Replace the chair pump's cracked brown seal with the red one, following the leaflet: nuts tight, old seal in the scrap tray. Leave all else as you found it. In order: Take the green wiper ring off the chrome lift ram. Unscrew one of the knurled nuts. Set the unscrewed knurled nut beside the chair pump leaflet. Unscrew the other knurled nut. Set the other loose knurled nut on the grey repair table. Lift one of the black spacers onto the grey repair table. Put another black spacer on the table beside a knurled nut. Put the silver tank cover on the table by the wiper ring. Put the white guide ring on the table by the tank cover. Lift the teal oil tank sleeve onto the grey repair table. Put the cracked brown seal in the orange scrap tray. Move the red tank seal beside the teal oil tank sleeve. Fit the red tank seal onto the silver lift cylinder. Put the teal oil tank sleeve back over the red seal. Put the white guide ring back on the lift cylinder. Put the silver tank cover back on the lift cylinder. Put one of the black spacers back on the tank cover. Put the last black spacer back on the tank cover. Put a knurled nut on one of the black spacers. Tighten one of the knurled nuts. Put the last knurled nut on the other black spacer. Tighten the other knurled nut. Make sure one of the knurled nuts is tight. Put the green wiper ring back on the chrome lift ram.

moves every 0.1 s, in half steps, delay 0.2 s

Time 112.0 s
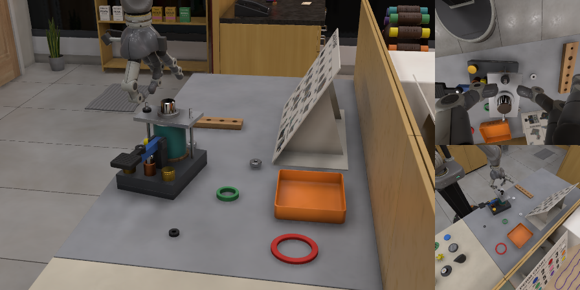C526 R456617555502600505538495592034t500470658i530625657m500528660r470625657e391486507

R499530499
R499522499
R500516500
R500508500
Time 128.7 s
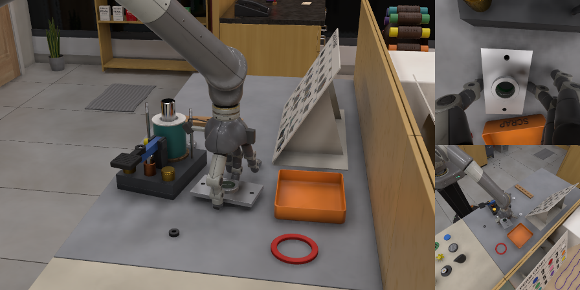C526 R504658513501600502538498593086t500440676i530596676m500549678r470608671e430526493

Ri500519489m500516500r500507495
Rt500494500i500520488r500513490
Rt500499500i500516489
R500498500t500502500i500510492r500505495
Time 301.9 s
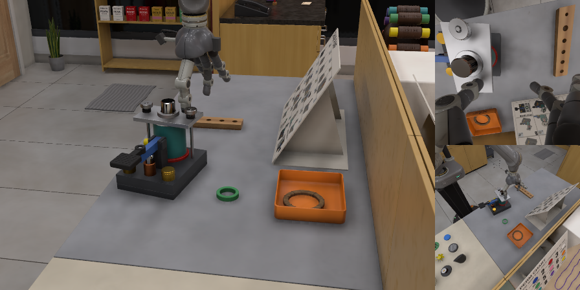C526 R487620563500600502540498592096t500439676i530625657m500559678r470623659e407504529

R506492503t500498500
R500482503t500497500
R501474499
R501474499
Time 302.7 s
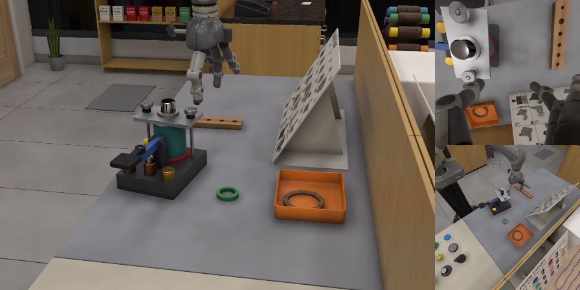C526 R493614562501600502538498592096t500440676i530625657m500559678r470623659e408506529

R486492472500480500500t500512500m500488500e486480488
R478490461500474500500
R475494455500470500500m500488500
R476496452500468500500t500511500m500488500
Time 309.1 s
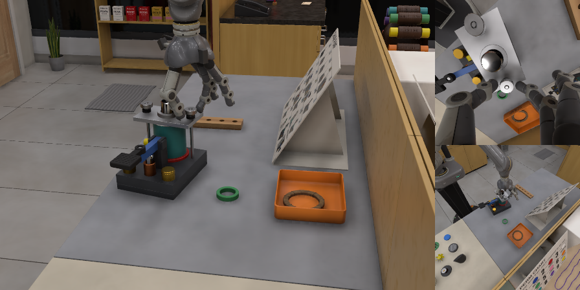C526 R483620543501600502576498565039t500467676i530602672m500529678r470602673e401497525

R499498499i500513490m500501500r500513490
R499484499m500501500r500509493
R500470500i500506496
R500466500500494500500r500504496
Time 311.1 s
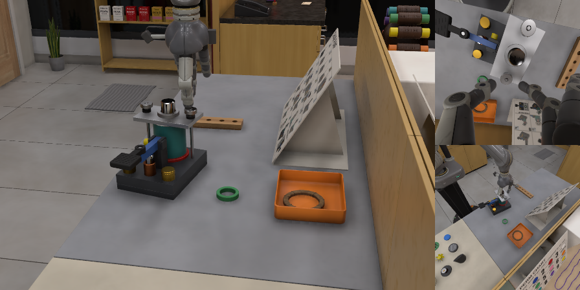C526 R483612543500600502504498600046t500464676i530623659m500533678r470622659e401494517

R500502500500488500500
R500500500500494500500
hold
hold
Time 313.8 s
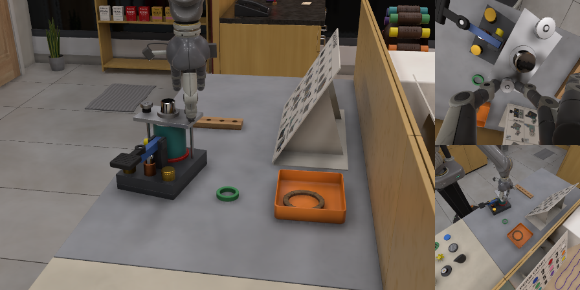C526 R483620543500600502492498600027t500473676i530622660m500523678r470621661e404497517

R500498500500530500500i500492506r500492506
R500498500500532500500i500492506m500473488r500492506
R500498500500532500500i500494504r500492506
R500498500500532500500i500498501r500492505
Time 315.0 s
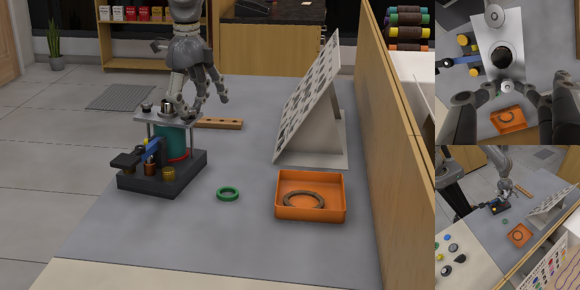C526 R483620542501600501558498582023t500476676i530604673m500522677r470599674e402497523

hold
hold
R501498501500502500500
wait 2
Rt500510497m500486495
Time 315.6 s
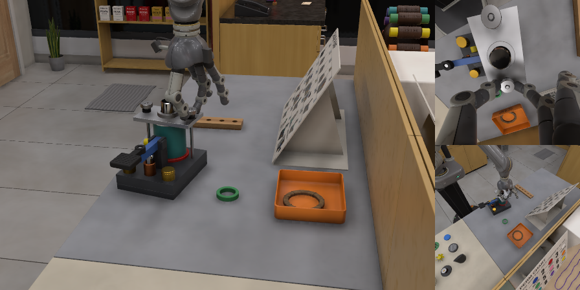C526 R483620542501600501560498580023t500476676i530608670m500522677r470596676e402497523

Rt500501500m500499500
Rt500499500m500501500
R499498501t500498500m500503500
Rt500497499m500503499
Rt500493499i500505497m500508500r500508496
Rt500490499i500507495m500509500r500516491
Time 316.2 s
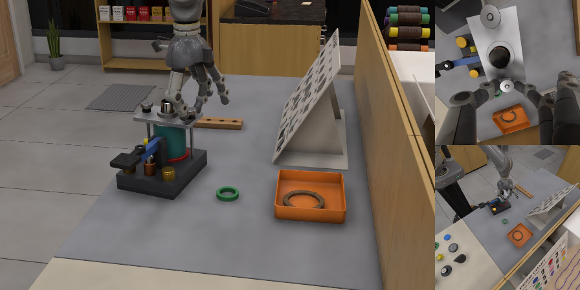C526 R483620543501600501560498580028t500473676i530608670m500524678r470596676e402497523

Rt500493500r500517490
Rt500497500i500511491r500516490
Ri500509492r500512491
R501492499i500509492r500510492
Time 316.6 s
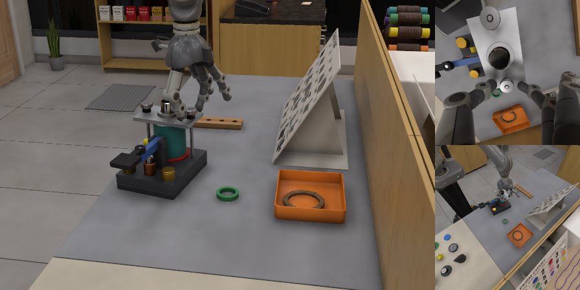C526 R483620543501600501560498580044t500465676i530613667m500532678r470609668e402497523

R501476499i500509492
R496462501500496500500i500509492r500504497
R484456506500486500500i500505496
R473464511500478500500i500504496
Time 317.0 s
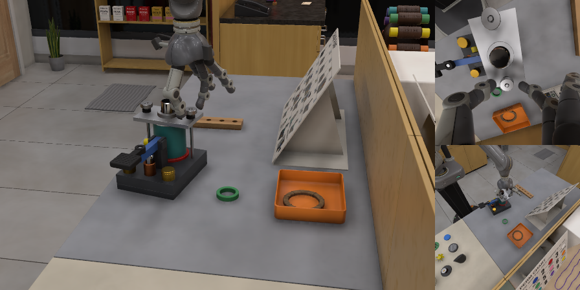C526 R483618543501600501560498580046t500464676i530619662m500533678r470623658e401496523

R462478515500472500500i500502498
R454492517499468501500
R452498519499466501500
R454498520500466500500e472484499
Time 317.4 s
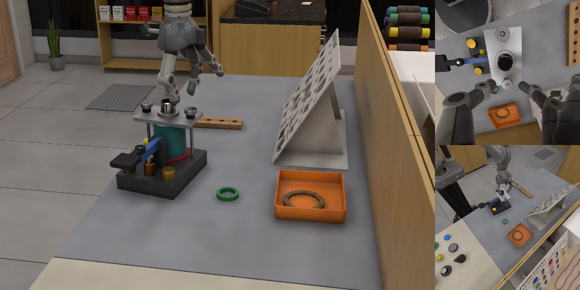C526 R478610545501600502547498588046t500464676i530624657m500533678r470625657e395491520

R455498519500468500500
R454500517500468500500
R454502517501468501500
R458506516500470503500
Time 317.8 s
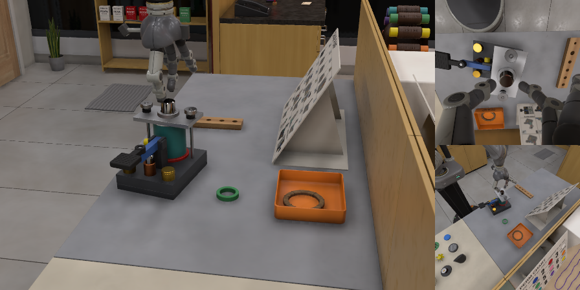C526 R467610549501600502522498597046t500464676i530625657m500533678r470624657e389487519

R465506515499476501500
R473510511500480500500
R481510506500484500500
R490508504500490500500
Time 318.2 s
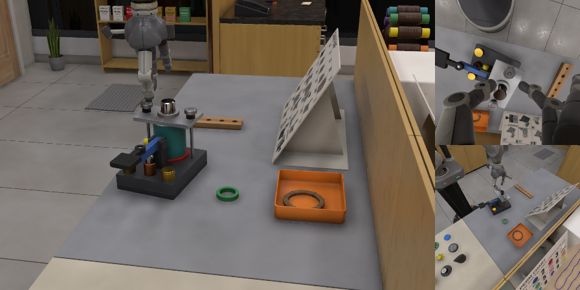C526 R458611553500600502499498600046t500464676i530625657m500533678r470624657e385485518

hold
hold
hold
hold
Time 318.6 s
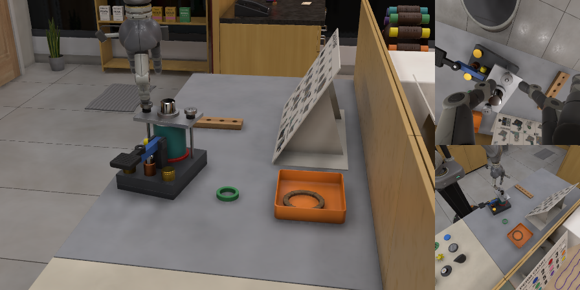C526 R455612554500600502491498600046t500464676i530625657m500533678r470624657e384484518

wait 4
R501502499
hold
hold
hold
R497512500
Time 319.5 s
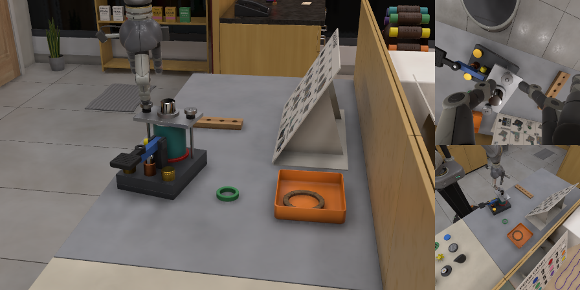C526 R456613554500600502491498600046t500464676i530625657m500533678r470624657e384484518

R497524500
R499528499
R499526499
R500520500
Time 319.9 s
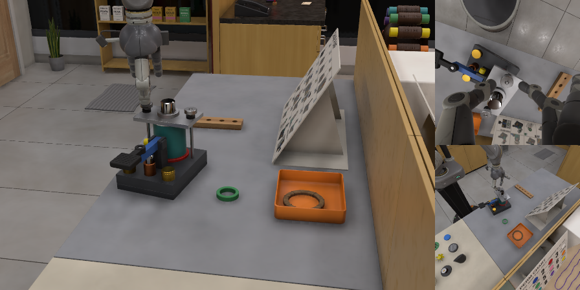C526 R455616554500600502491498600046t500464676i530625657m500533678r470624657e385485519

R500512500
R500506500
hold
hold
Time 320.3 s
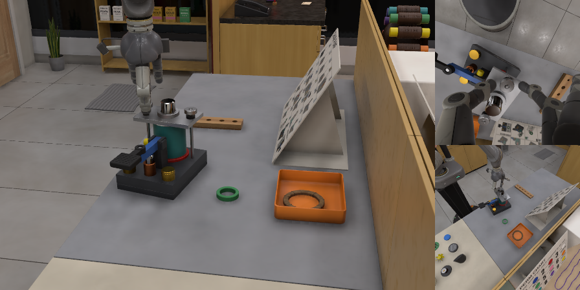C526 R455620554500600502491498600046t500464676i530625657m500533678r470624657e388487520

Rt500504500m500497500
Rm500496500
Rt500504500m500496500
Rt500504500m500496500
Rt500504500m500496500
Rt500504500m500496500
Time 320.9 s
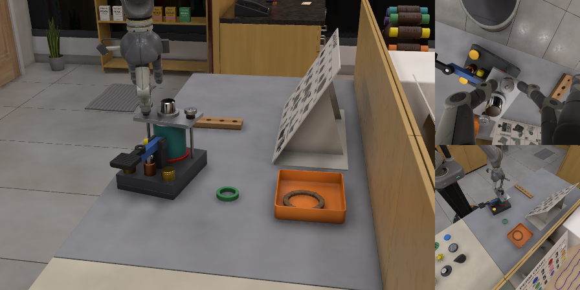C526 R455620554500600502491498600040t500467676i530625657m500531678r470624657e388487520

Rt500504500m500496500
Rt500504500m500496500
Rt500499500m500496500
Rm500496500
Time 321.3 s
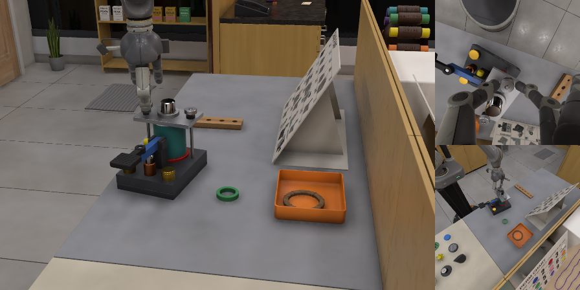C526 R455620554500600502491498600030t500472675i530625657m500525678r470624657e388487520

Rt500504499i500499501m500495499
Rt500512496i500494505m500485494r500497503
Rt500519494i500493506m500475489r500493506
Rt500519493i500492506m500473488r500491507
R500500500501504501500i500492506r500492506
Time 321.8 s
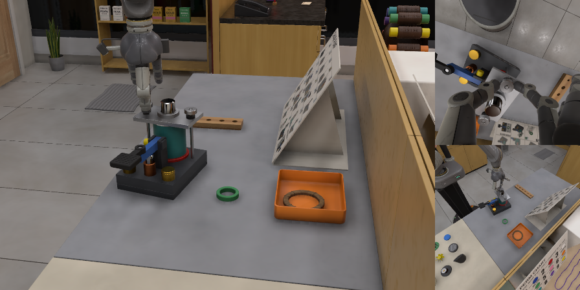C526 R455620554500600502491498600026t500473675i530623658m500522678r470624658e388487520

R500498500501514501500i500492506r500492506
R500498500500524500500i500492505r500492505
R500500500500528500500i500492505r500492505
R500498500500530500500i500492505r500492505
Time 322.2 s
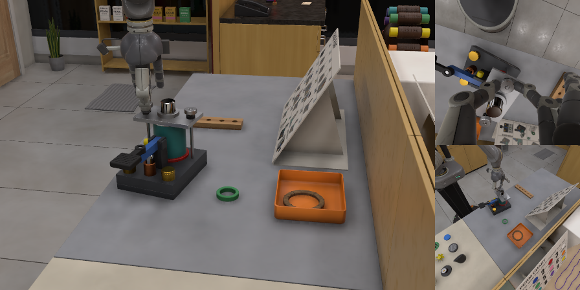C526 R455620554500600502496498600024t500475675i530613666m500522677r470614666e388487520

R500498500500530500500i500492505r500492505
R499500499500530500500i500492505r500492504
R499500499500530500500
R500498500500530500500
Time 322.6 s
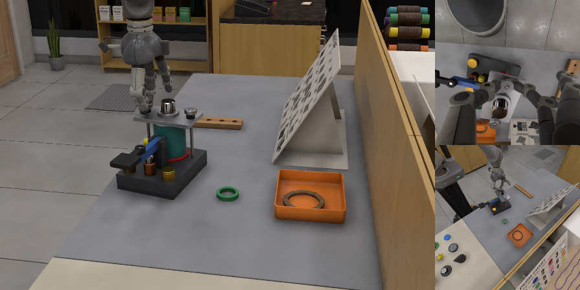C526 R455620554500600502519498598023t500475675i530603672m500521677r470604672e387487521

R500498500500530500500i500499500r500496502
R500500500500528500500e492502515
R500500500500518500500
Ri500498501
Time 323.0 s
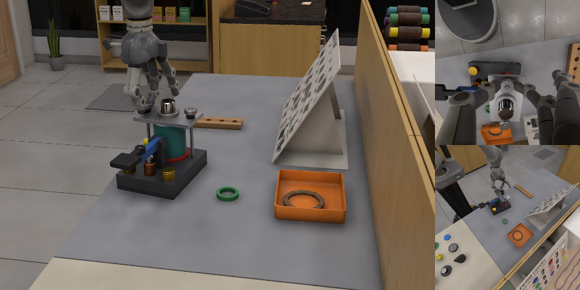C526 R455620554501600502541498591023t500475675i530598676m500521677r470597675e386487522

hold
hold
Rt500509497m500486495
Rt500501500i500502499m500499500
Rt500498500i500502499m500501500
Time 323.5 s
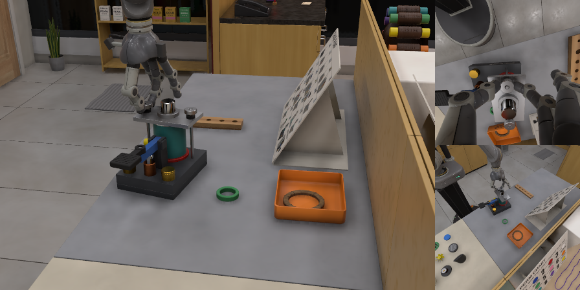C526 R455620554501600502548498588024t500475675i530596676m500521677r470595677e385487524

Rt500497500m500502500
Rt500496500m500503500
Rt500492500i500508496m500509500r500509496
Ri500516490r500517491
Ri500520487m500507500r500517490
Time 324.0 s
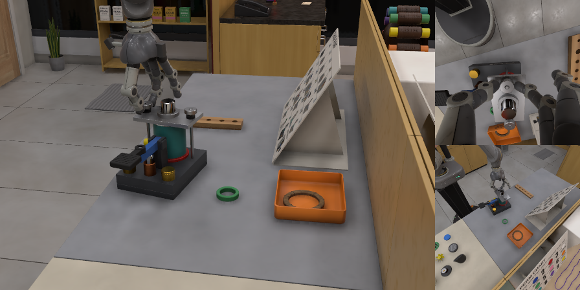C526 R455620554501600502548498588031t500471675i530598675m500525677r470595676e385487524

Ri500516489r500514491
Ri500512491r500512491
R499492499r500510491
R499482499i500504496r500508493
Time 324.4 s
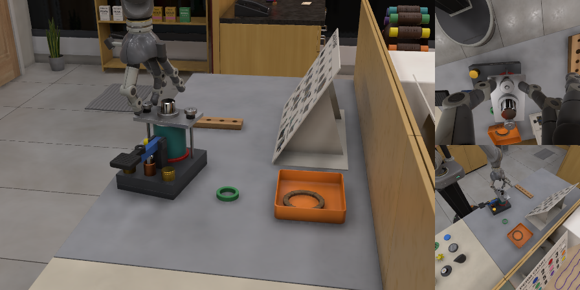C526 R455620554501600502548498588045t500465675i530619662m500533678r470615665e385487524

R500472500t500500501
R501466499
R501472499
R500486500
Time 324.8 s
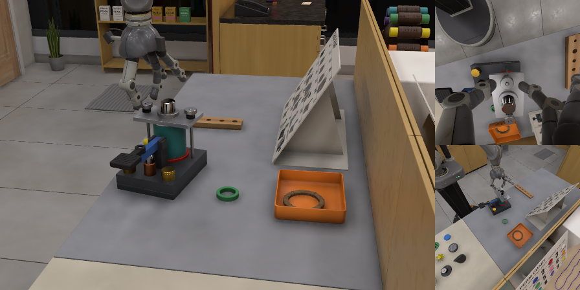C526 R455617554501600502548498588045t500465675i530623658m500533678r470624657e383486523

hold
hold
hold
Rt500497501m500503502
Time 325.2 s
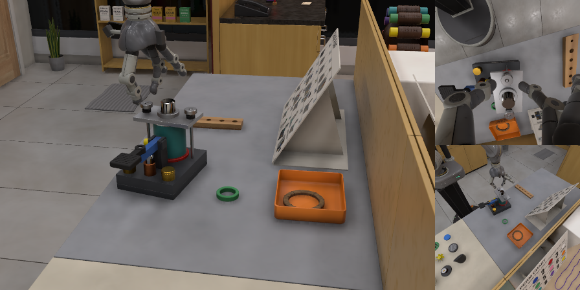C526 R455613554501600502548498588045t500465676i530624657m500533678r470625657e382485522

Rt500483505m500517505
Rt500463505m500536505
Rt500450499m500547499
Rt500462496m500539495
hold
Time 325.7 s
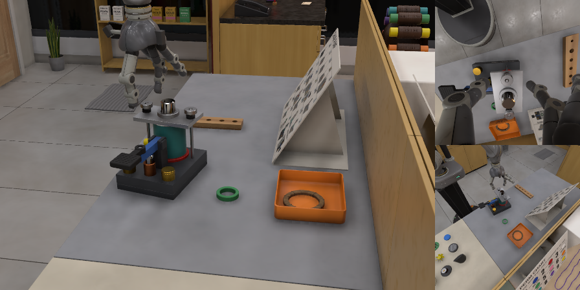C526 R455613554501600502548498588095t500441682i530624657m500560684r470625657e382485522

Rt500488496
hold
hold
R521500481t500506499m500492500
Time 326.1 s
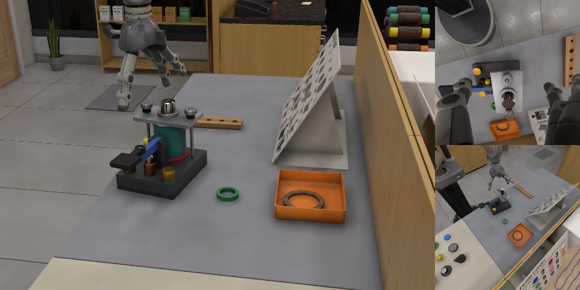C526 R455613554501600502548498588152t500411677i530624657m500590678r470625657e382485522

R545500460500498500500t500511500m500488500
R564500445500496500500t500511500m500489500
R573500437t500509499m500490499
R576500435501498499500t500507499m500489499
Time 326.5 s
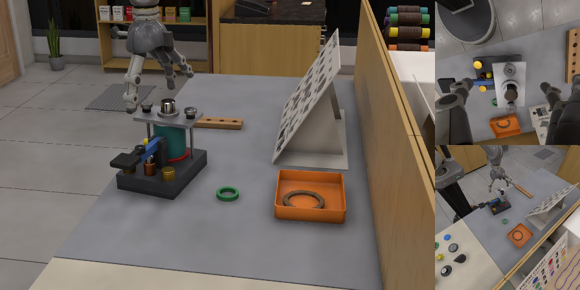C526 R462613548501600502547498588139t500417677i530624657m500580679r470625657e385486521

R577502433501496499500t500506500m500489500
R577506433501496499500t500506500m500488500
R577514436501496499500t500507500m500487500
R571532441t500508500m500488500
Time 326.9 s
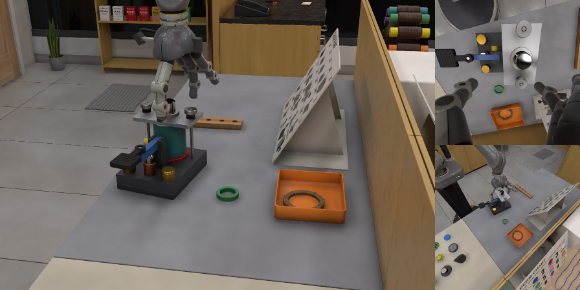C526 R479613534501600503544497590118t500426676i530624657m500567678r470625657e395490517

R562552447500496497500t500508499m500488500
R550572454500496497500t500509500m500488497
R539584465501496499500t500509500m500488492e554554494
R533590473501496499500t500510500m500487485
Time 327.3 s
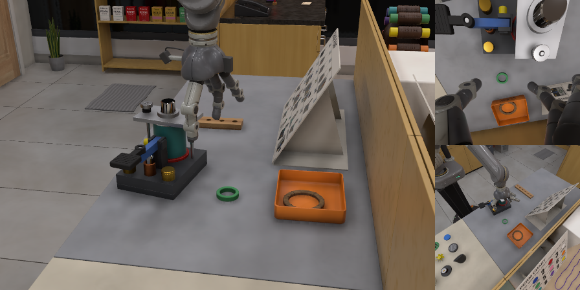C526 R494622521501600503542497591093t500435676i530624657m500551678r470625657e408499513

R530590476t500510500m500495493
R524582479502498496500t500510500m500496493
R518568484502496496500t500510496m500497495
R512552489t500512490
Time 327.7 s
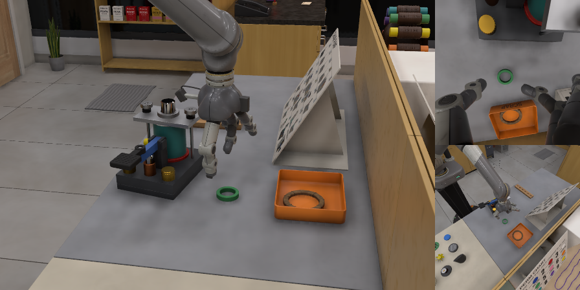C526 R502642515500600504539496592069t500445676i530624657m500538666r470625657e420513511

R507536496t500512485
R501520499t500510490m500499499
Rt500504501i500497503m500496498r500497503
Rt500499500i500501500m500501500r500499500
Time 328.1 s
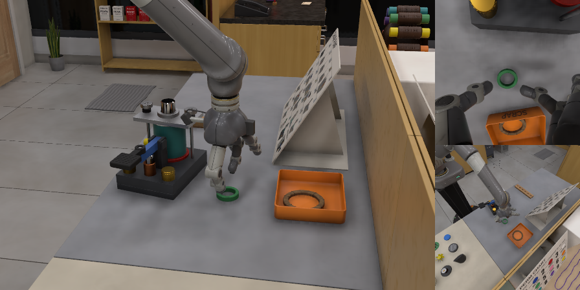C526 R504652512501600504538495592050t500460665i530624657m500534661r470625657e426521509

Rt500500495m500501500
R500500500t500500495i500501499m500502500r500502498
Rt500500497m500501500r500503497
Rr500503497
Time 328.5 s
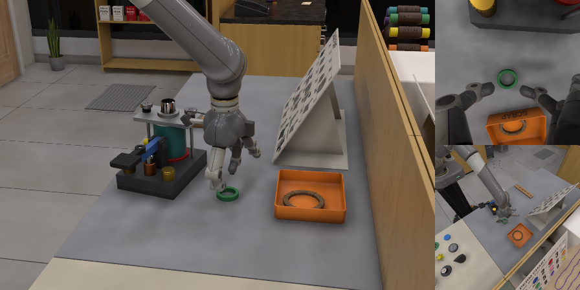C526 R504652513502600504538495592047t500463661i530625657m500534660r470620661e426521509

Rt500500499r500505496
R500502500r500503497
R501514504
R503528506r500505496
R503534503r500505496
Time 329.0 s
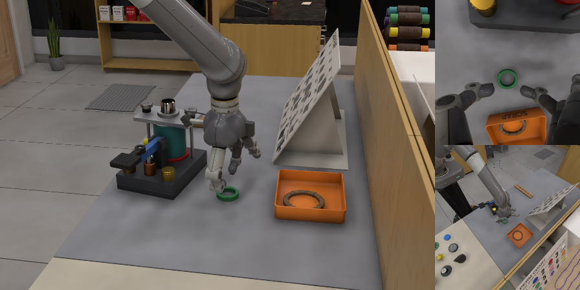C526 R504653513502600504538495592048t500463658i530624657m500534660r470620661e426521509

R501530501
R500524500
R500516500
hold
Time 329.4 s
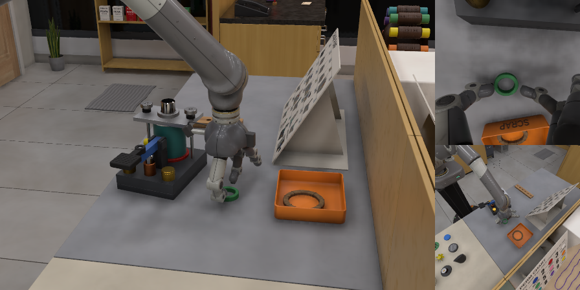C526 R505660513502600504538495592048t500463658i530624657m500534660r470624658e429526509

hold
R499502499
hold
hold
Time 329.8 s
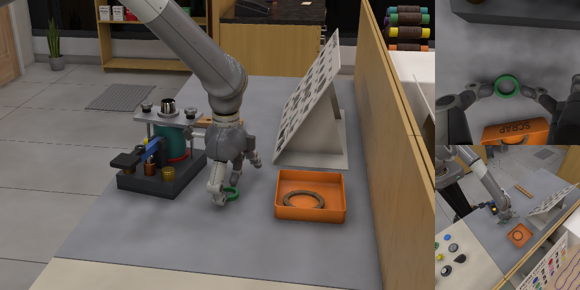C526 R505661513502600504538495592048t500463658i530624657m500534660r470624657e429527509

hold
Rt500505500m500495500
hold
Rt500499500m500495500
Rt500500499i500499501m500497499
Rt500502499i500495504m500495498r500497502
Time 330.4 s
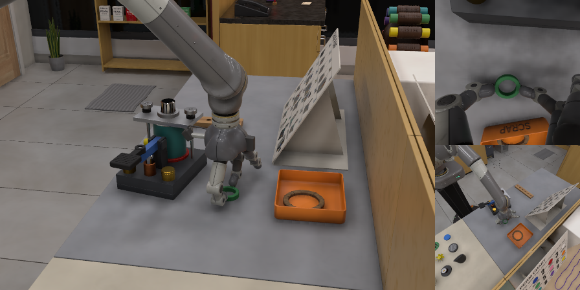C526 R505661513502600504538495592044t500465659i530624657m500532661r470624657e429527509

Ri500493506r500495504
Rt500503499i500492506r500493506
Ri500493505r500493506
Ri500494505r500493505
Ri500495503r500496503
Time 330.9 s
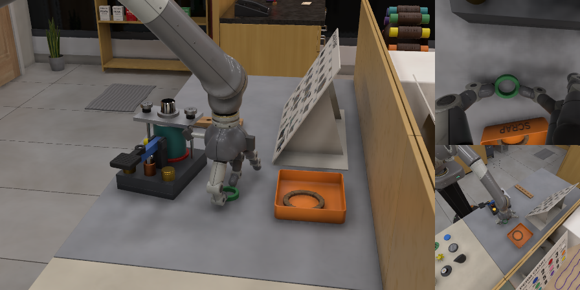C526 R505661513502600504538495592044t500464658i530618662m500531660r470620661e429527509

Rr500497502
R500500500i500498501m500495498r500497502
R500498500
R500494500
